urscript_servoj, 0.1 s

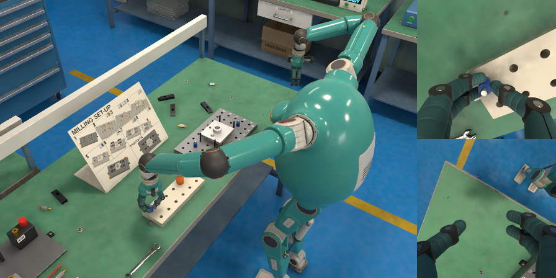R joints 75 112 -75 131 100 -73 -87, 289 -398 159, 1 0 -100, -54 84 0, 56, tips 0 -37 145, 12 35 147, -12 35 146. L joints 71 93 -91 85 -78 60 -117, 399 568 45, 3 4 -100, -51 -86 -5, 7, tips 0 13 145, 12 -9 146, -12 -12 146. Torso joints 487. Base. Camera -370 1297 1311, 43 -62 -66, -82 -58 1
servoj([1.3045, 1.9523, -1.3116, 2.2926, 1.7533, -1.2691, -1.5127]) # right
rq_move(142) # right
set_thumb([0.000, -0.037, 0.145]) # right
set_index([0.012, 0.035, 0.147]) # right
set_middle([-0.012, 0.035, 0.146]) # right
servoj([1.2369, 1.6305, -1.5965, 1.4790, -1.3534, 1.0421, -2.0359]) # left
rq_move(242) # left
set_thumb([0.000, 0.013, 0.145]) # left
set_index([0.012, -0.009, 0.146]) # left
set_middle([-0.012, -0.012, 0.146]) # left
set_torso([0.487])
set_base([0.000, 0.000, 0.0000])

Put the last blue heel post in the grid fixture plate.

set_index([0.012, 0.036, 0.147]) # right
set_middle([-0.012, 0.037, 0.146]) # right
servoj([1.2536, 1.6490, -1.5844, 1.4908, -1.3524, 1.0703, -2.0361]) # left
rq_move(255) # left
set_thumb([0.000, 0.001, 0.140]) # left
set_index([0.012, -0.001, 0.143]) # left
set_middle([-0.012, -0.003, 0.143]) # left
